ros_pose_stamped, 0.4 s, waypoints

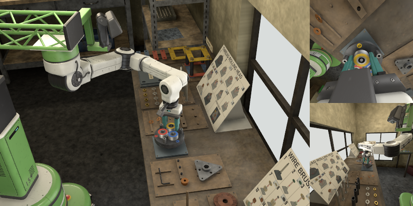R 738 118 903, 0 -1 -100, 98 -22 0, 47. Base. Camera 944 -1155 1962, -17 80 -58, 98 18 -5
pose: {position: {x: 0.7381, y: 0.1178, z: 0.9035}, orientation: {x: 0.780, y: 0.625, z: -0.004, w: 0.001}}
gripper: {position: 0.0465}
base: {forward: 0.0000, left: 0.0000, turn_left: 0.000}

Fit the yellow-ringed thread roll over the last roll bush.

pose: {position: {x: 0.7384, y: 0.1181, z: 0.8944}, orientation: {x: 0.780, y: 0.625, z: -0.004, w: 0.000}}
gripper: {position: 0.0367}
base: {forward: 0.0001, left: 0.0000, turn_left: 0.000}
